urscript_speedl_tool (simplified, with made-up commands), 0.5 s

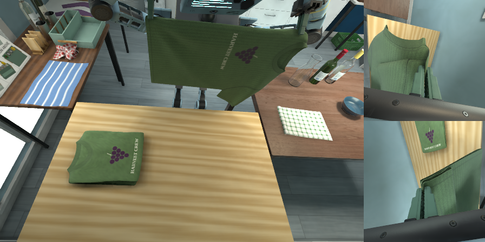R -93 350 691, 0 70 -72, 1 72 70, 3. L 529 352 679, -2 70 -71, -2 -71 -70, 4. Base. Camera 890, 7 85 52, 100 -9 0

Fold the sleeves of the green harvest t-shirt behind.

right: speedl(in_tool([0.001, 0.001, -0.003, 0.01, 0.00, 0.00]), a=5)
right: rq_move(252)
left: speedl(in_tool([0.001, 0.000, -0.003, 0.00, 0.00, 0.00]), a=5)
left: rq_move(253)
set_base([0.000, 0.000, 0.000])
